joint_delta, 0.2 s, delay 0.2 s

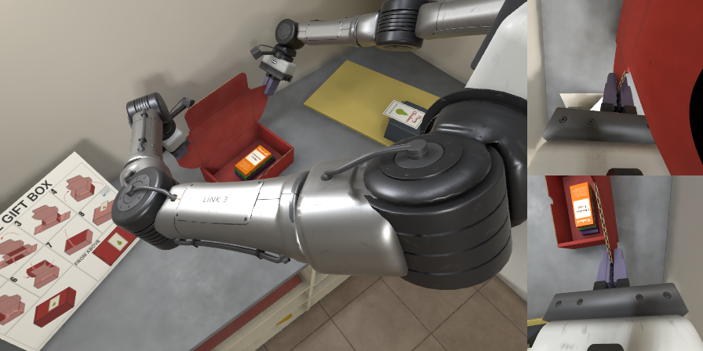R joints 57 4 -56 23 92 -69 -94, 649 -60 174, -6 64 -76, 100 8 -1, 3. L joints 57 33 -71 60 74 -73 -60, 620 281 193, 1 -14 -99, -99 -12 1, 3. Torso joints 744. Base. Camera 20 410 880, 46 -30 -83, -64 -76 -8

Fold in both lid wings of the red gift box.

R443592455722479598690498 L483524505558472518614497 T499 B500500500
